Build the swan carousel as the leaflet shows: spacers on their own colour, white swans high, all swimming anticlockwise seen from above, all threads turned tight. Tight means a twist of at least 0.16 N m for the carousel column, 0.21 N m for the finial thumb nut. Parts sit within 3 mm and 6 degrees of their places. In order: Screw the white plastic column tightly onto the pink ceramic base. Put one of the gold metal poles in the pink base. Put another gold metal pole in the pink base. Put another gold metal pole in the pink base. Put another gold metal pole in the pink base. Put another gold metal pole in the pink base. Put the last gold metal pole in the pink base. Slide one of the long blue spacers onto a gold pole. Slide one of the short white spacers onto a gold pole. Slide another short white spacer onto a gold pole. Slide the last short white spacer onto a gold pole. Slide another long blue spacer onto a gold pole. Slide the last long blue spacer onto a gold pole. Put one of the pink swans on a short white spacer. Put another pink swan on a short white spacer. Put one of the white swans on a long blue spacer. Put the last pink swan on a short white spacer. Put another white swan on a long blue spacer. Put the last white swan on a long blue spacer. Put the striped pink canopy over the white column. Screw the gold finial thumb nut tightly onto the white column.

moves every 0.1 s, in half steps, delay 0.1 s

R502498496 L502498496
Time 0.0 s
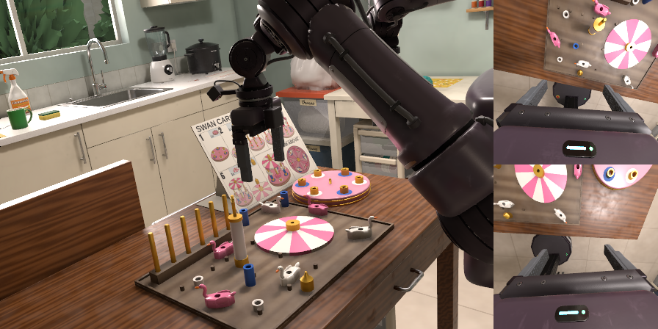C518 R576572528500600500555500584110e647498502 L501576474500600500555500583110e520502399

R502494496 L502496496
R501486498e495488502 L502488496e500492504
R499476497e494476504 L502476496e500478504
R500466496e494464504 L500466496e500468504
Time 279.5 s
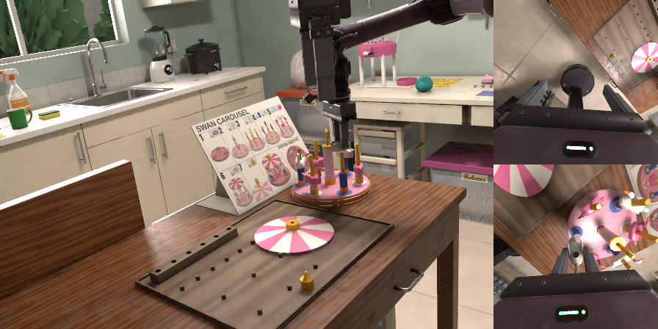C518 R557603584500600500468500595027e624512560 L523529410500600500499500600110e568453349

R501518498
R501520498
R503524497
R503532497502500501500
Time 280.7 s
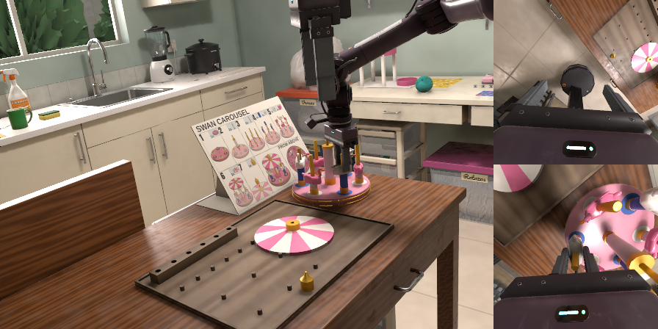C518 R557620584500600500467499595027e619517559 L523529410500600500499500600110e568453349

hold
R503498497500500500526
hold
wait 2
R501498498
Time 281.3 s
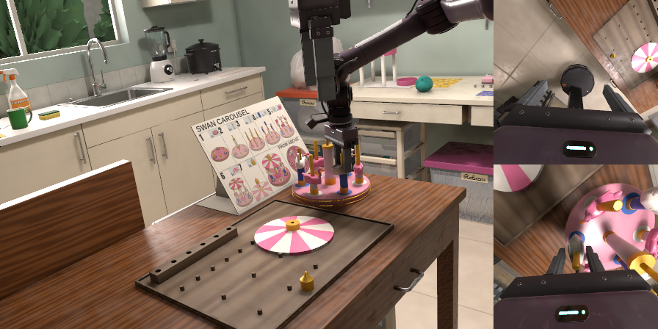C518 R557620583500600500467500595047e619517559 L523529410500600500499500600110e568453349

hold
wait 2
R501496498500500500460
R501496498500500500460
R502498496500500500460
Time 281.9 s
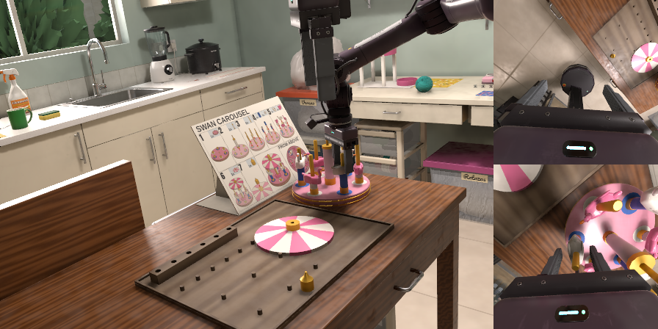C518 R557620584500600500467500595053e619517559 L523529410500600500499500600110e568453349

hold
hold
R503498499500500500460
R503498499500500500471
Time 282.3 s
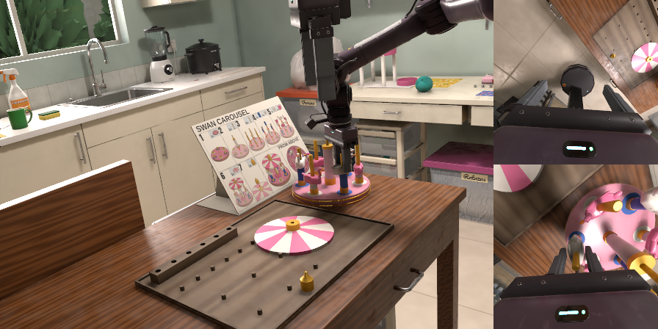C518 R557620583500600500467500595029e619517559 L523529410500600500499500600110e568453349

hold
hold
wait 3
R502494496
R502492496
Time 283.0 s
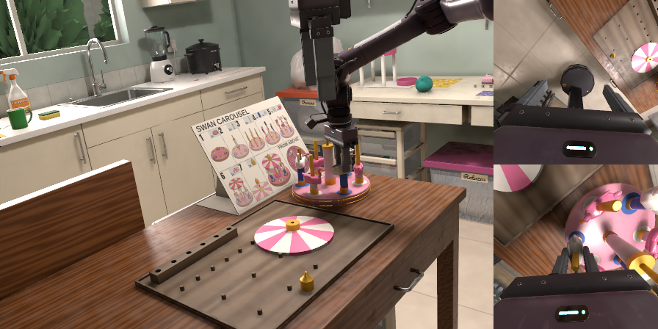C518 R557620584500600500467500595027e619517559 L523529410500600500499500600110e568453349

R500494500
R498498504500498500500
R499500502
R501500498
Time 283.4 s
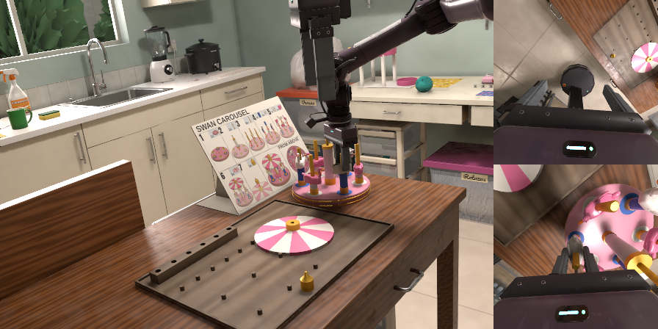C518 R557620584500600500467500594027e618517559 L523529410500600500499500600110e568453349

R502500496
R503500497
hold
hold
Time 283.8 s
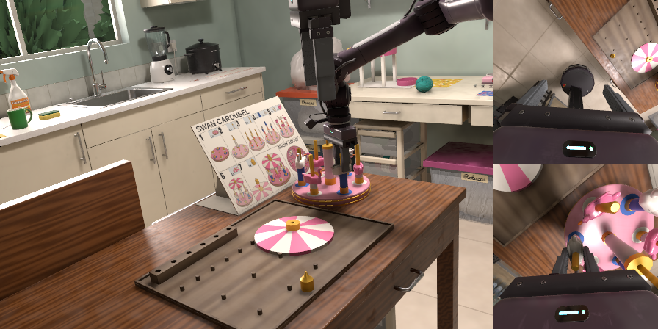C518 R557620584500600500467500594027e618517559 L523529410500600500499500600110e568453349

R501500498
hold
R501500498500500500526
hold
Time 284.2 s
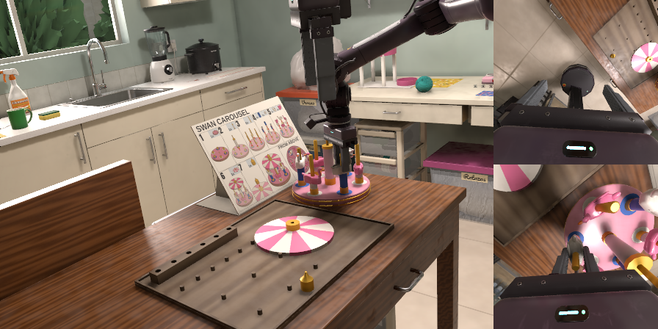C518 R557620584500600500467500594027e618517559 L523529410500600500499500600110e568453349

hold
hold
hold
hold
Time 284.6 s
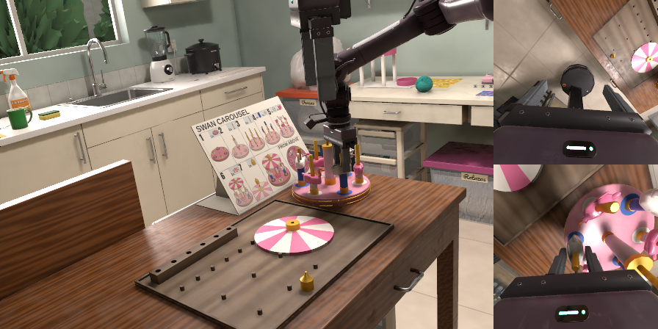C518 R557621584500600499467501594043e618517559 L523529410500600500499500600110e568453349

hold
R503496497
hold
hold
